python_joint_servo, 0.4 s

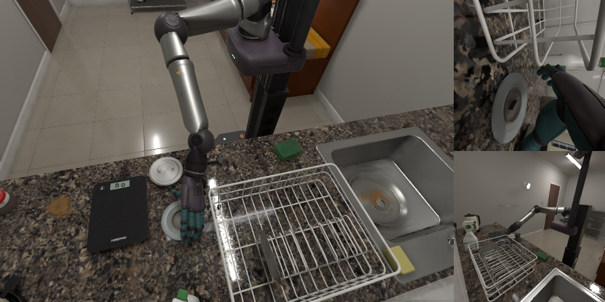R joints -24 92 63 72 -148 29 27, 451 599 39, 64 17 -75, -23 97 3, 96, tips 15 -36 107, 21 129 107, 4 129 109, -14 123 109, -31 120 89. Torso joints 864. Camera 405 824 679, -19 -55 -82, -97 25 6
arm.servo_j([-0.416, 1.606, 1.097, 1.261, -2.575, 0.510, 0.464])
arm.gripper.move(0.096)
arm.move_thumb(0.015, -0.036, 0.107)
arm.move_index(0.021, 0.129, 0.107)
arm.move_middle(0.004, 0.129, 0.109)
arm.move_ring(-0.014, 0.123, 0.109)
arm.move_little(-0.031, 0.120, 0.089)
torso.move(0.864)

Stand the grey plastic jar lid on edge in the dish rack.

arm.servo_j([-0.422, 1.645, 1.098, 1.234, -2.618, 0.502, 0.478])
arm.move_thumb(0.015, -0.033, 0.109)
arm.move_index(0.021, 0.128, 0.109)
arm.move_middle(0.004, 0.128, 0.110)
arm.move_ring(-0.013, 0.129, 0.105)
arm.move_little(-0.030, 0.124, 0.085)
